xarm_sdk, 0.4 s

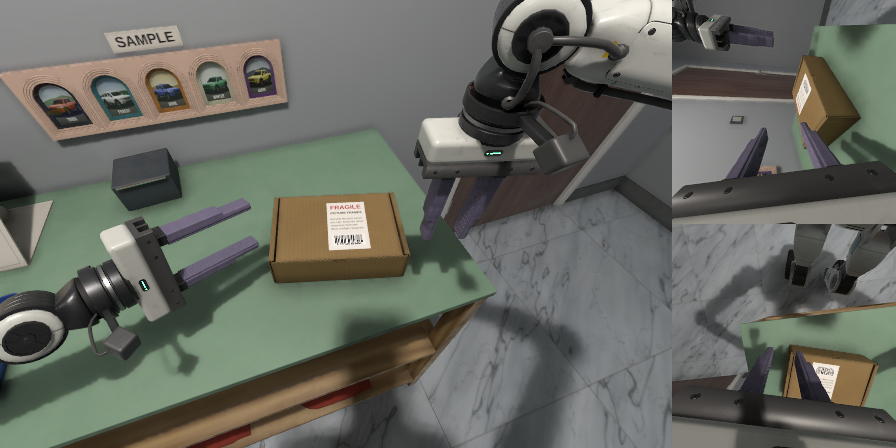R 416 -170 941, 1 1 -100, -3 100 1, 40. L 450 128 919, 65 -75 -17, -26 -1 -97, 60. Base. Head -2 50. Camera 147 -3 1281, 64 -2 -77, -4 -100 0
right.set_servo_cartesian([416.4, -169.7, 941.0, 179.7, 0.4, -178.3])
right.set_gripper_position(267)
left.set_servo_cartesian([450.2, 127.9, 918.9, -99.7, -11.4, -137.2])
left.set_gripper_position(400)
base.move(0.0, 0.0, 0.0)
head.move(-2.1, 50.1)

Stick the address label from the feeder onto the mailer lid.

right.set_servo_cartesian([415.4, -171.8, 942.4, 180.0, -0.1, -178.2])
left.set_servo_cartesian([450.4, 128.3, 919.0, -99.8, -11.4, -137.1])
